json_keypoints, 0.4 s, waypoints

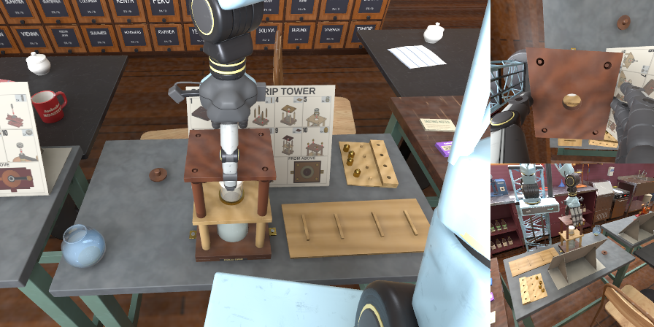R 449 258 309, -1 1 -100, 99 17 -1, 137, tips 0 -82 177, 30 95 176, 0 78 179, -30 95 176. Camera -33 167 765, 70 9 -71, 13 -99 1
{"arm": {"points": [450.1, 257.2, 429.0, 372.0, 244.7, 309.4, 526.7, 271.2, 308.6], "thumb": [0.0, -81.9, 176.9], "index": [30.3, 94.5, 176.5], "middle": [0.0, 78.3, 179.0], "ring": [-30.3, 94.8, 176.2]}}

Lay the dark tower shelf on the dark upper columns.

{"arm": {"points": [449.7, 256.8, 419.4, 379.6, 244.6, 299.5, 519.1, 269.9, 299.3], "thumb": [0.0, -48.8, 180.6], "index": [30.3, 95.7, 175.7], "middle": [0.0, 27.3, 179.1], "ring": [-30.3, 94.5, 176.3]}}
